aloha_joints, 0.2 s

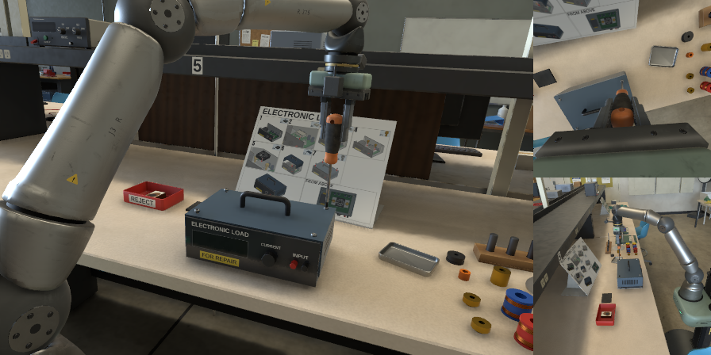R joints 16 27 -25 62 11 92 -25, 523 -284 265, 0 -1 -100, -22 -98 0, 31. Torso joints 442. Base. Camera -194 -362 388, 91 28 -30, 31 -95 6
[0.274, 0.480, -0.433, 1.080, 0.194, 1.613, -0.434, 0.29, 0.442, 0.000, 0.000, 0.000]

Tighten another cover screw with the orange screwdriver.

[0.225, 0.494, -0.520, 1.084, 0.242, 1.616, 0.054, 0.20, 0.441, 0.000, 0.000, 0.000]
